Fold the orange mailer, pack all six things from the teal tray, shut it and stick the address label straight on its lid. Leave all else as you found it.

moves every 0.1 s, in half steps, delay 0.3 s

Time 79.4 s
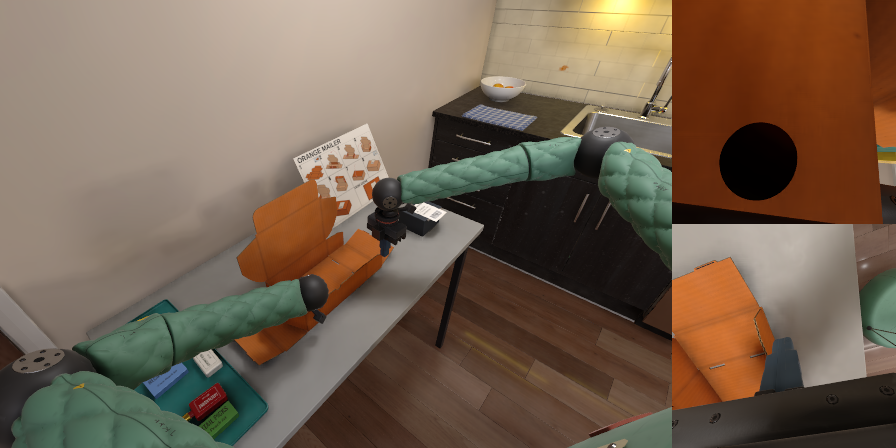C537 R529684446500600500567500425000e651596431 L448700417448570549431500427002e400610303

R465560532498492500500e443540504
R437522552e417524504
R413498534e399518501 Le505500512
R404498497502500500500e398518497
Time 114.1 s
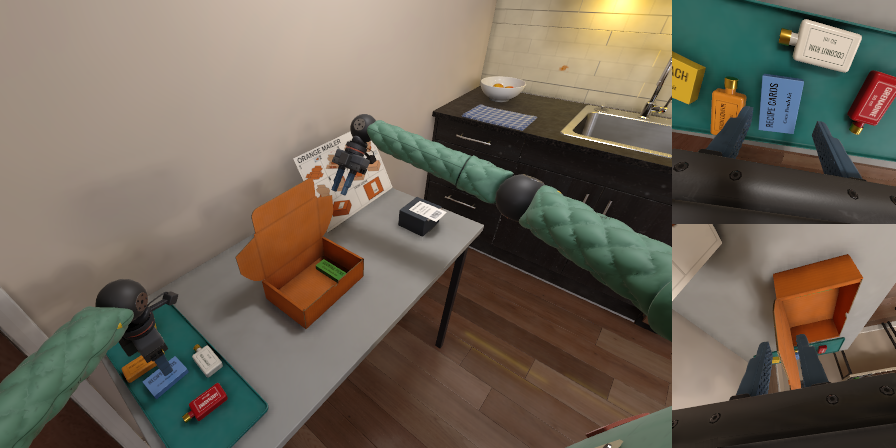C537 R494653488460579454575499434029e612624428 L384689363501600500576499435069e389609238

hold
hold
hold
L502496500
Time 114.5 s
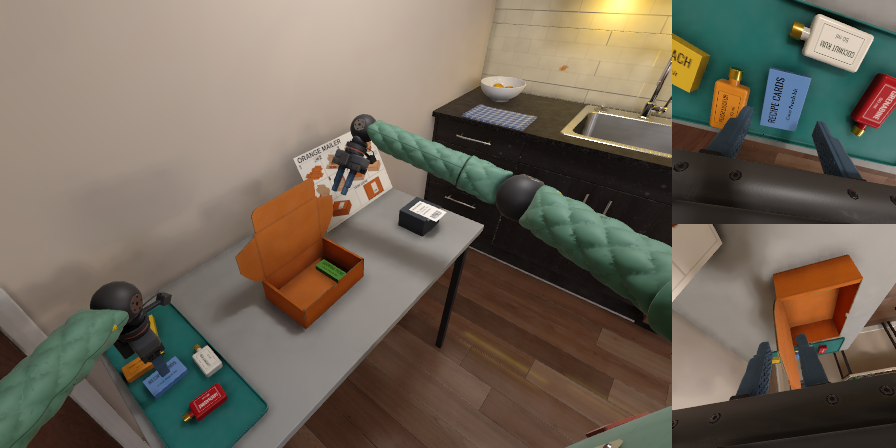C537 R494653488459579454575499434029e612624428 L384689363500600500577500436069e389609237

hold
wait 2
L505538503500498500500
L509578506
L507580504
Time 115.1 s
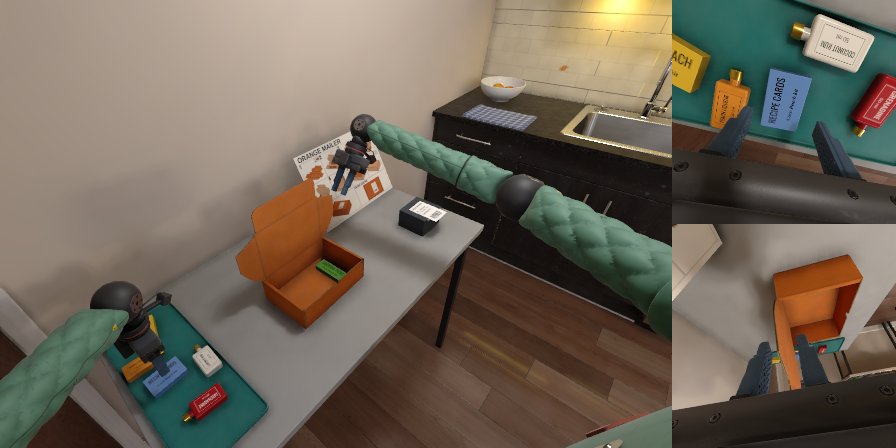C537 R494653488460579454575499434029e612624428 L384689363500600500577500436069e389609238

L503552503
L502526499
hold
hold
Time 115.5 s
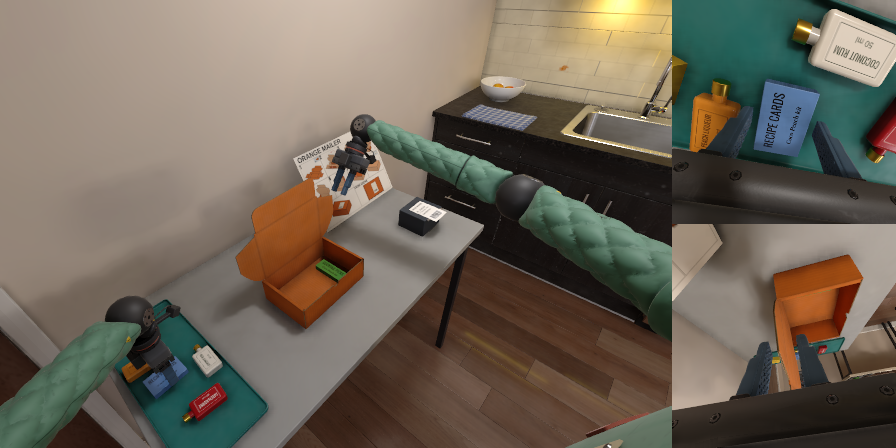C537 R494653488460579454575499434029e611624428 L385705364501600500577499436069e389614242

L502494499500500500460
L502496500500500500460
L502498500500500500460
L502496499500500502460
